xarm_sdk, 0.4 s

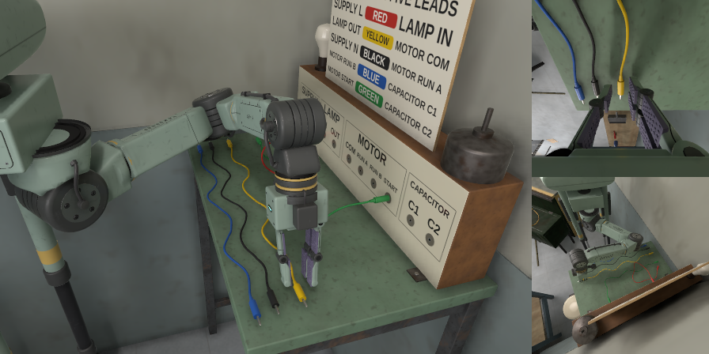R 603 -158 41, 2 -21 -98, 99 10 0, 27. Base. Camera 465 -607 504, 15 84 -52, 98 -17 1
arm.set_servo_cartesian([602.6, -158.1, 41.0, -179.9, 12.1, 96.0])
arm.set_gripper_position(190)
base.move(0.0, 0.0, 0.0)

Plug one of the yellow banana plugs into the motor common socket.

arm.set_servo_cartesian([602.4, -157.9, 21.2, -180.0, 12.2, 95.8])
